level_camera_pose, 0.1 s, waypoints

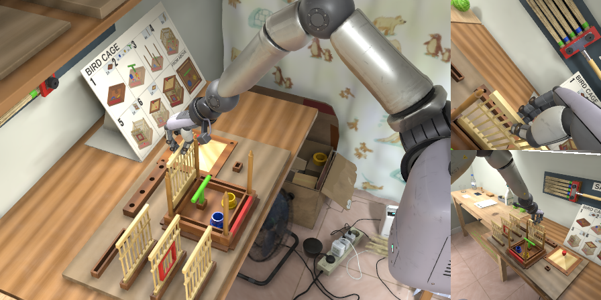R -102 817 909, -3 100 1, -92 -3 40, 3, tips 13 31 104, 19 46 105, 5 46 105, -8 29 54. Base. Camera 1019, 0 67 74, 100 0 0
R474704477497600501408497540003t500500500i500500500m500500500r500500500 B500500500

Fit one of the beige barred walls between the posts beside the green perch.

R475706477497600501408497540000t502520491i498489495m499490495r500501499
